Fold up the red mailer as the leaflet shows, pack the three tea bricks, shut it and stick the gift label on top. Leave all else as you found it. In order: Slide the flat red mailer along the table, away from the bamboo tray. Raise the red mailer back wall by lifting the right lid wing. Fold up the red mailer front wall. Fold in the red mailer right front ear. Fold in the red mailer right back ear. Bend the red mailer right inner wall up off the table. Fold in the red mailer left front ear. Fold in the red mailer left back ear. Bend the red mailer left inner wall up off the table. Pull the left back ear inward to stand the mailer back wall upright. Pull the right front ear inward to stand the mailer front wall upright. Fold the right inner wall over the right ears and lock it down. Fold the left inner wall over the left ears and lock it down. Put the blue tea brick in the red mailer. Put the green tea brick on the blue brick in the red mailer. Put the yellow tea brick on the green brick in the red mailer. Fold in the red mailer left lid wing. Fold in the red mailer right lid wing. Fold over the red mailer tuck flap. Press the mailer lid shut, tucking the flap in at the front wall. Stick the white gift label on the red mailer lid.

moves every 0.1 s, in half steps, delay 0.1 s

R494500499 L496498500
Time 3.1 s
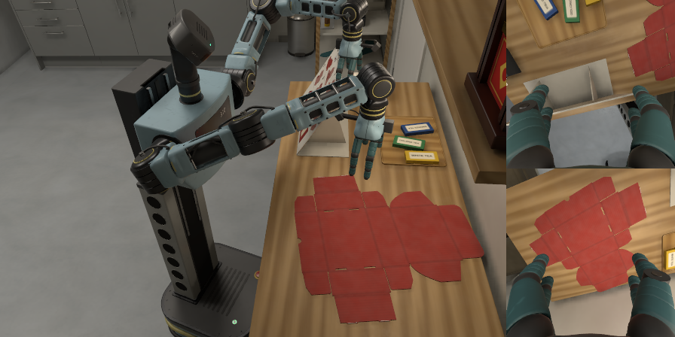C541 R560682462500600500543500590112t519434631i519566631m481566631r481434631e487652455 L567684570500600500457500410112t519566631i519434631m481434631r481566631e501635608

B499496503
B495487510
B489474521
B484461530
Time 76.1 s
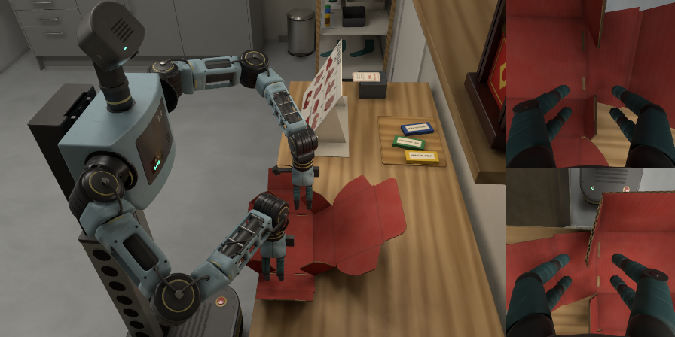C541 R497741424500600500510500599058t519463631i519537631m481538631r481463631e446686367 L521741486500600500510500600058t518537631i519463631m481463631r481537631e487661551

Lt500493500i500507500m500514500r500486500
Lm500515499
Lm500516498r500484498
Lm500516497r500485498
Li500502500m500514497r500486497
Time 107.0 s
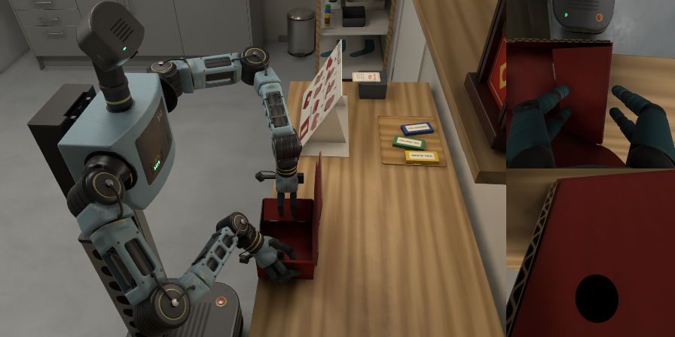C541 R508751426568572488516501599002t518482629i519501628m481502630r481483630e438694366 L509739477500600499510501600058t519537631i519463631m481463631r481537631e489657547

hold
Rt500527487i500469475
hold
L499514496501500492500t500495500i500505500m500505500r500495500
L500536488500498476500
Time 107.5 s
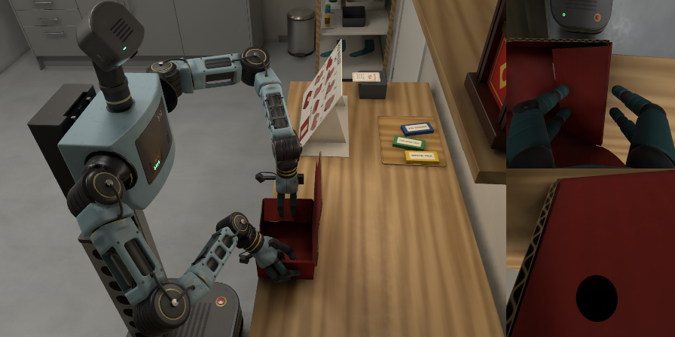C541 R508751426568572488516501599002t518482630i519501628m481502630r481483630e438694366 L509739478500600499510501600058t519537631i519463631m481462631r481537631e489657547

L502546488498498462500t500495500i500505500m500505500r500495500
L505536491497498456500t500495500i500501500m500505500r500495500e502508489
L504520499495498454500t500499500i500499500m500505500r500500501e500502500
L505512503494496452500m500505500e500506498
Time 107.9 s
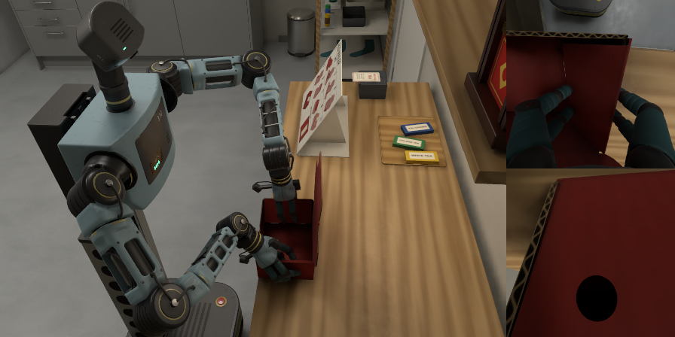C541 R508751426568572488516501599002t518482630i519501628m481502630r481483630e438694366 L510746476521598499508499600050t519533631i519466631m481468631r481533631e490659545

L507510505494496452500m500505500e500510498
L507508507496496452500m500505500
L507506507496496452500m500505500r500500499
L507504507498496452500t500493499i500511499m500510498r500489498
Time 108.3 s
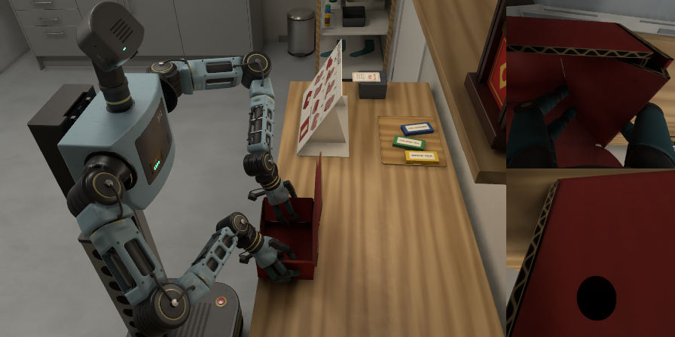C541 R508751426568572488516501599002t518482630i519501628m481502630r481483630e438694366 L512747477547588497506500600053t519533631i519464631m481472631r481533632e489661545

L505504507497498456500t500480495i500530493m500528490r500470491
L504502510498498464500t500470488i500546481m500542477r500456479
L503502508498498474500t500471488i500549476m500539477r500458477
L501502504t500472487i500533481m500532479r500461476
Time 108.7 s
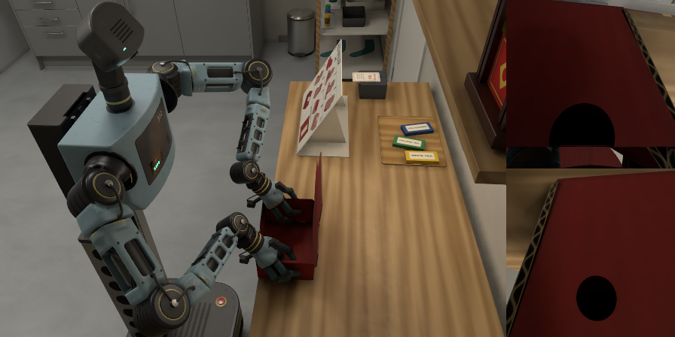C541 R508751426568572488516501599002t518482630i519501628m481502630r481483630e437694366 L514748479566575497504500600015t518519627i519487626m481491625r481516628e489666543

Rm500462463r500542469 L498502502t500476490i500523487r500465478
L499500504i500522488r500466479
L499498504t500479491m500532478
L501498506i500523487m500532477
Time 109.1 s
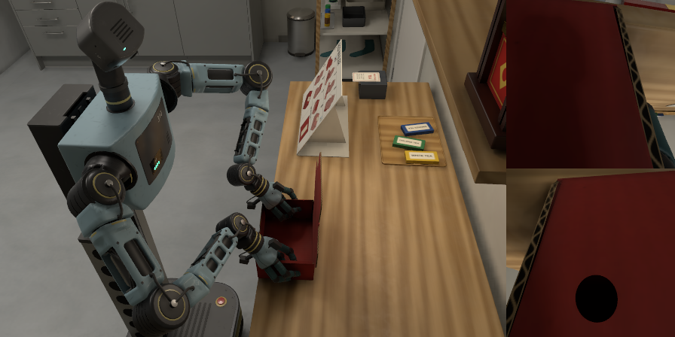C541 R508751426568572488516501599002t518482630i519501628m481502630r481483630e438694366 L514748480569572498504499600007t518514626i519490626m481491627r481512628e489666544

hold
Li500523486m500533475
hold
hold
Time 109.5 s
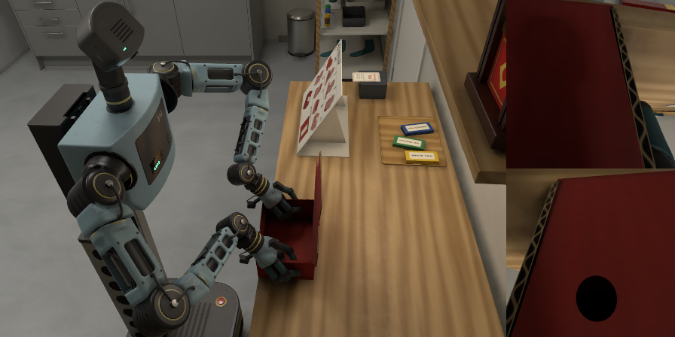C541 R508751426568572488516501599002t518482630i519501628m481502630r481483630e438694366 L514748481569572498504499600006t518513626i519491627m481491627r481511628e489666544

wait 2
L500498502t501482492
L501498504
hold
Lm500534474
hold
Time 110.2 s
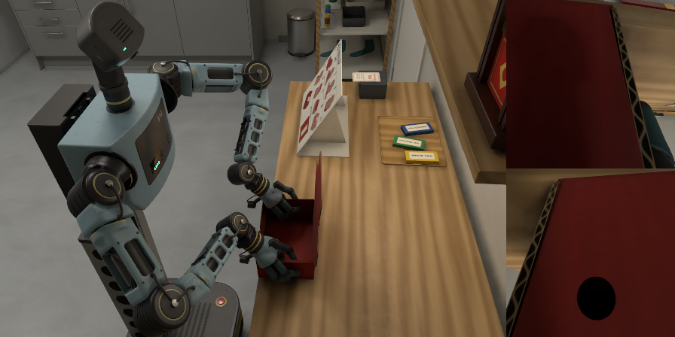C541 R508751426568572488516501599002t518482630i519501628m481502630r481483630e438694366 L514748481569572498504499600006t519513627i519491627m481491627r481511628e489666544

hold
L500508502t500487495i500516491m500527482r500475485
L498516502t500491497i500511495m500523486r500480489
L498524502t500493499i500507497m500520489r500484492
L498528502t500495499i500504498m500517491r500486493
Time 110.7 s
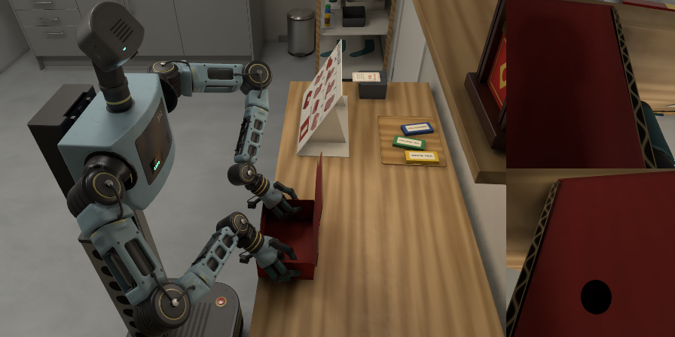C541 R508751426568572488516501599002t518482630i519501628m481502630r481483630e438694366 L514749481569572498504499600006t519513627i519491627m481491627r481511628e489666544

L498530502t500494498i500507496m500514494r500488494
Lt500495498i500505498m500512495r500489495
Lt500495498i500503499m500510496r500490495
Lt500495499i500501500r500490496
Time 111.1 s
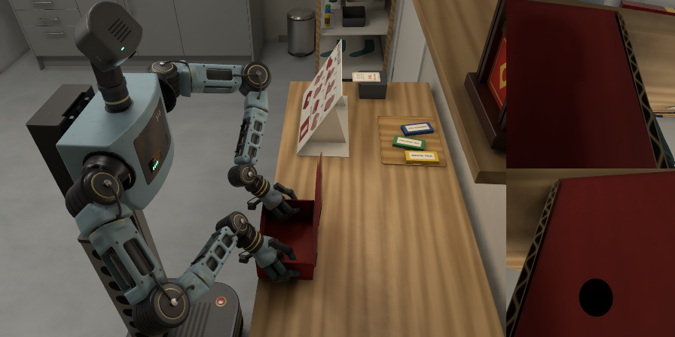C541 R508751426568573488517501599002t518482630i519501628m481502630r481483630e438694366 L514750481568573499503499600005t518515628i519493625m481492627r481512628e489667543

Lt500495499m500508497r500490496
Li500499500r500491496
Lt500496498
hold
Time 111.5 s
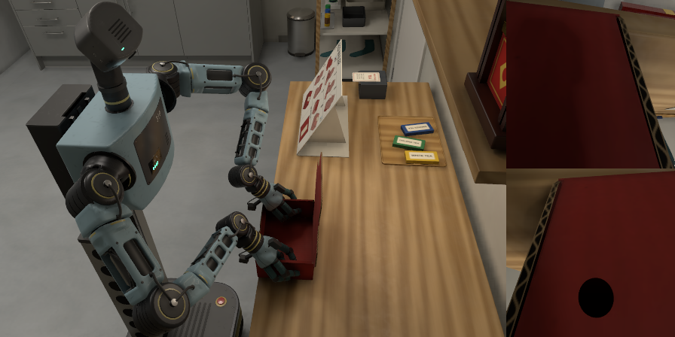C541 R508751426568573488517501599002t518482630i519501628m481502630r481483630e438694366 L514751481568574499503499600006t518515629i519492626m481492627r481513628e489668543

Lt500497499m500505498r500494498
Lt500499500m500501500r500498500
Lt500501500i500499500m500498500r500501500
L501516506t500502500i500498500m500497500r500502500
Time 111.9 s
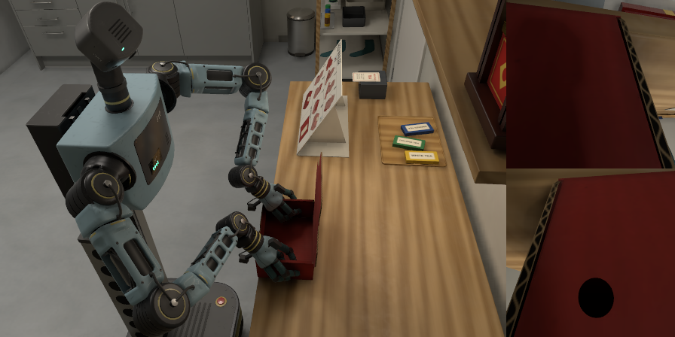C541 R508751426568573488517501599002t518482630i519501628m481502630r481483630e438694366 L514751480567574499503499600008t518516629i519492626m481491627r481514629e489668543

Rt500526487i500470476r500542468 Lm500498500
hold
L501514508e493518509
L501516508e490526512
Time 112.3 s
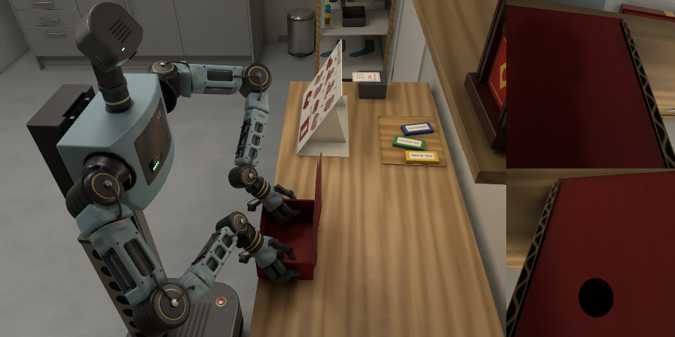C541 R508751426568573488517501599002t518482630i519501628m481502630r481483630e438695366 L514751480567574499503499600011t518518629i519491626m481490627r481516628e489668543

L501518508e490526512
L501518508
hold
Li500499501r500499499
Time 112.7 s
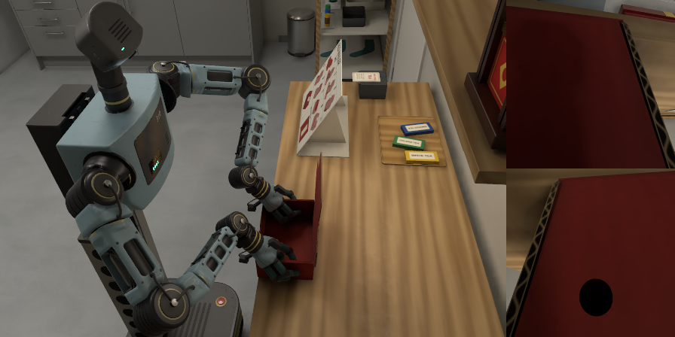C541 R508751426568572488517501599002t518482630i519501628m481502630r481483630e438694367 L514752480567574499503499600011t518518629i519491625m481490627r481516628e488670544

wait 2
R502498498t500518493i500479486m500471479r500531482 L501510508t501509501i500486503m500487502r500509501
R503496493t500504499i500495497m500492496r500508497 L501502508t501523502i500469505m500475503r500524502
R503494491502498498500t500498500i500502500m500502500r500498500 L501494508i500462505m500475504
R500486488502498500500t500497500i500503500m500503500r500496500 L499482506497504494500t500513501i500460503m500481502r500516502
R490456489504496510500t500493500i500509500m500508500r500493500 L489454508497506507500i500466500
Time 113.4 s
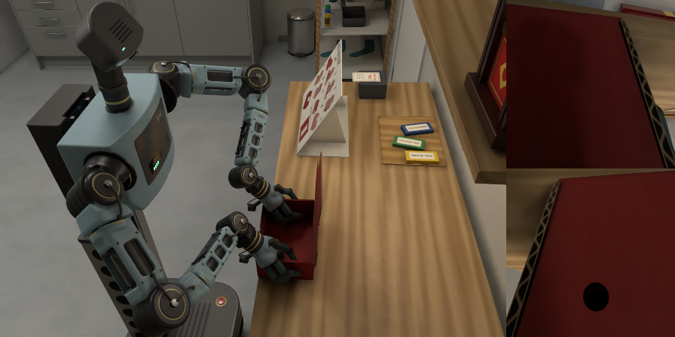C541 R508750426568573488517501599007t518480630i519503629m481505631r481482630e438694366 L514751481568573499502499600054t519538631i519468630m481468631r481535630e488670545

R476422492505492521500t500486501i500525501m500525500r500487501 L477422508499508518500i500487499m500495500
R465396496505490534500t500491501i500528501m500525500r500492501 L465400510499508531500i500506500
R454392493506490539500t500498501i500518501m500517500 L460400515500504538500i500514501e489424555
R446404468506492539500t500502500i500507500 L459414533495488541500m500499500e479436560
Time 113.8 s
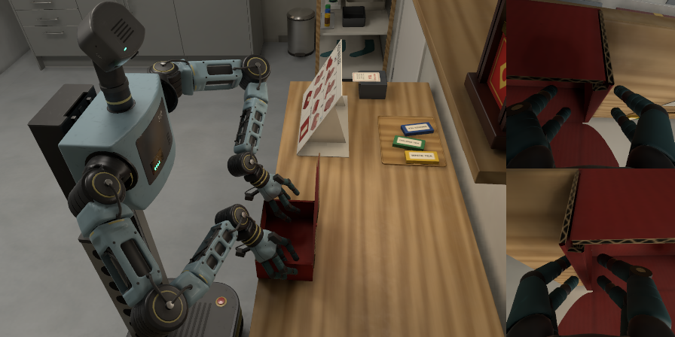C541 R504738425558581492514501599040t518469631i519526631m481526631r481472631e438686360 L511738482559581497505500600073t519540631i519451630m481462631r481539631e487659553

R442420441508496535500m500501500 L460436553490468540500e472456563
R437440413507498529500 L463458571487450534500e465476569
R435452399508500523500 L466476580489442530500
R434458393507502521500 L471486584488436526500
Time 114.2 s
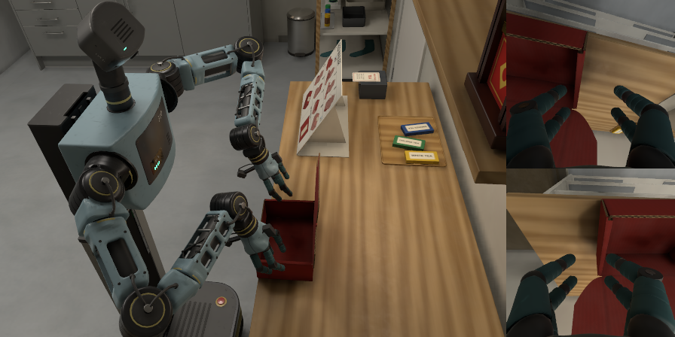C541 R494726414541591497511498599041t518472631i519529631m481529631r481472631e429675350 L504728491540592501486505599064t519540631i519460631m481461631r481539631e481653565

R436460391505502519500 L473490583488436526500
R436460391505502519500 L473490585488434526500
R436462391505502519500 L473490585488436526500
R436462391507502521500 L473490585488436524500
